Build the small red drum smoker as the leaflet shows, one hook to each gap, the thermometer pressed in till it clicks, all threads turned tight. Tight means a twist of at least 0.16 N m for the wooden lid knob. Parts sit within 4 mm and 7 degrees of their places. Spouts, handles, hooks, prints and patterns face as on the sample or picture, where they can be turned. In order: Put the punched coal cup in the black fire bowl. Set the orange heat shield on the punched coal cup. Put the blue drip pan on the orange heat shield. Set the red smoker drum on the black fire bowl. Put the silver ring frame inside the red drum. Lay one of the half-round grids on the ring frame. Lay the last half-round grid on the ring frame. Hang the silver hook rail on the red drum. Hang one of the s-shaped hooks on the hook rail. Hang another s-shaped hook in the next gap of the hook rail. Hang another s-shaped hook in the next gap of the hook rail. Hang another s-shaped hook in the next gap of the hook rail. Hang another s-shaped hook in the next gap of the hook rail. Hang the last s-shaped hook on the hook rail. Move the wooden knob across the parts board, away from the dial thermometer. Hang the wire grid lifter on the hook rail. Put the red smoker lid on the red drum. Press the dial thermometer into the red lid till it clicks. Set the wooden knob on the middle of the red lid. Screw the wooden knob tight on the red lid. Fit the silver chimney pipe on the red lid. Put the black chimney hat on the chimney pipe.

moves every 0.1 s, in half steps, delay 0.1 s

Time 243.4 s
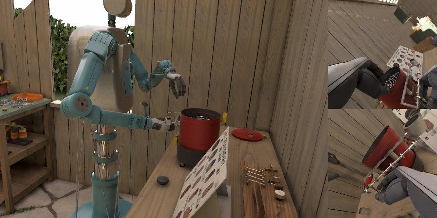C517 R518609565540505591585536461007t515536625i522557626m504559625e425574490 L527575570525587456457550575021t515471625i521436625m504435625e482581668

Rt500506500i499494499m500495500
Rt500503499m500499500
Rt501507498i499494498m501499499
Ri500495498
Ri500496498
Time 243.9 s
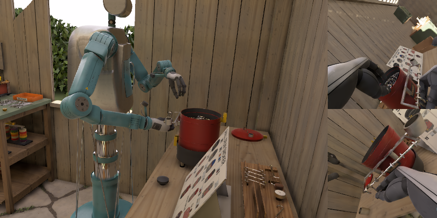C517 R518609565540505591585536461001t515538625i521553626m504556626e425574490 L527575570525587456457550575021t515471625i521436625m504435625e482581668

hold
hold
R498500500500508500500
R496500502500516500500
R496502502500514500500
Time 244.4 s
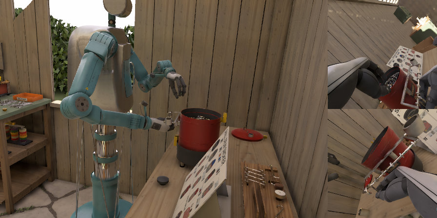C517 R518608565544505590583536458001t515539625i522553626m505556626e425574490 L527575570525587456457550575021t515471625i521436625m504435625e482581668

hold
hold
Rt501505498i500497499
Rt500502500i500499500m500499500
Rt500499500i500501500m500501500
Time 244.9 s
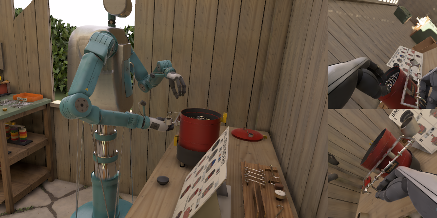C517 R517609565547505588581536454001t515539625i522553626m505556625e424575491 L527575570525587456457550575021t515471625i521436625m504435625e482581668

Rt500499500i500501500m500502500
Rt500498500i500502500m500503500
Rt500497500i500503500m500503500
Rt500494500i500506500m500505500
Rm500503500
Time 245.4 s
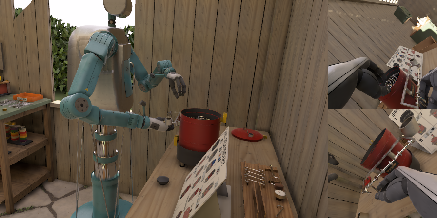C517 R517609565547505588581536454007t515536625i522556626m505559626e424575491 L527575570525587456457550575021t515471625i521436625m504435625e482581668

Rt500498499m500501499
Ri499501499
Rm500499500
hold
hold
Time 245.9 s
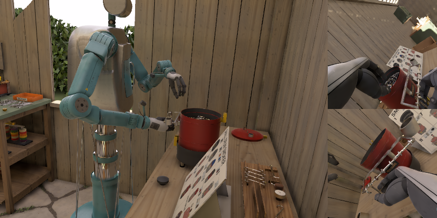C517 R517609565547505588581536454012t515533624i521560625m505561625e424575491 L527575570525587456457550575021t515471625i521436625m504435625e482581668

hold
hold
hold
hold
hold
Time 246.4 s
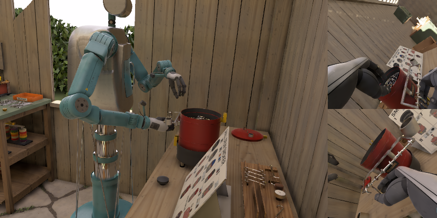C517 R517609565547505588581536454012t515533624i521560625m505561625e424575491 L527575570525587456457550575021t515471625i521436625m504435625e482581668

hold
R502498498t500501500
Rt500504499i500499500m500498500
Rt500501500m500499500
Rt500503499m500499499
